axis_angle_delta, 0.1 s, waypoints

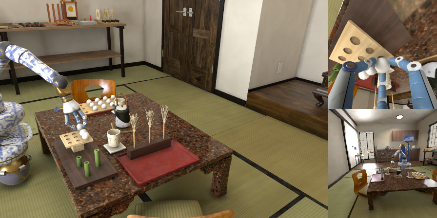R 452 -482 450, 22 -21 -95, 95 29 15, 34, tips 0 -25 147, 22 13 146, -22 13 146. Base. Camera 161 -1752 1099, 50 76 -40, 84 -54 2

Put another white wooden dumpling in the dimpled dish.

position: 0.2 -0.6 -1.0; rotation: -0.69 -0.51 -0.52 0.4; gripper: 1.9; thumb: 0.0 0.4 -0.1; index: -0.2 -0.1 0.0; middle: 0.3 -0.3 -0.1
base: 0.0 0.0 0.0
